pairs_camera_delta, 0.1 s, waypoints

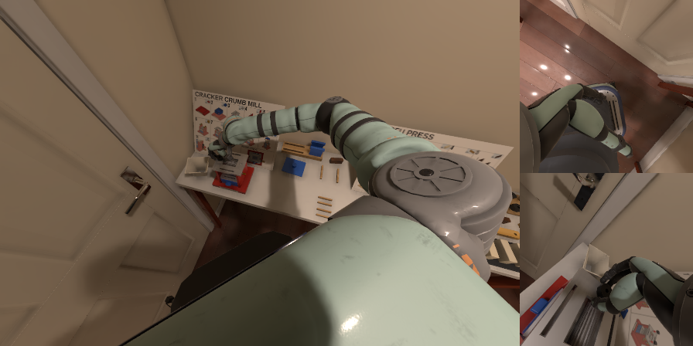R -166 -60 717, 2 54 84, -94 -29 20, 29, tips 13 19 104, 18 59 105, 3 61 105. L -261 527 785, 34 -39 85, 25 -84 -49, 81, tips 13 10 103, 18 -89 104, 3 -90 105. Base. Head -29 57. Camera 1563, 0 -54 -84

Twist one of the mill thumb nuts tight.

R: position x=+0 y=-4 z=+0 rotation rx=-0.6 ry=-17.4 rz=-26.0 grip=-1 thumb thumb_x=+0 thumb_y=+0 thumb_z=+0 index index_x=-1 index_y=+0 index_z=+1 middle middle_x=+0 middle_y=+0 middle_z=+1 | L: position x=+0 y=+0 z=+0 rotation rx=-0.2 ry=+0.1 rz=+0.0 thumb thumb_x=+0 thumb_y=+0 thumb_z=+0 | base forward=+0 left=+0 turn_left=+0.0 | head pan=+0.1 tilt=-0.3
